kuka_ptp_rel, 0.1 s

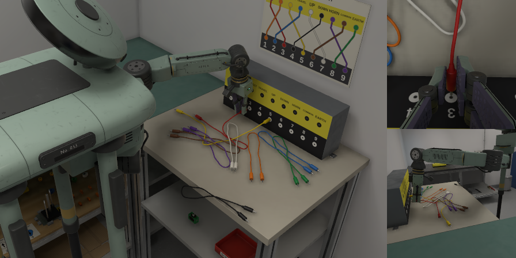R joints -50 98 85 83 -90 -85 -33, 850 85 68, 21 0 -98, 0 100 0, 12. Torso joints 618. Base. Camera -312 -833 997, 57 58 -58, 73 -68 3

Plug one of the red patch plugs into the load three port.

PTP_REL {A1 0.40, A2 -0.17, A3 0.05, A4 -0.83, A5 0.11, A6 0.07, A7 0.74}
GRIP(0.0)
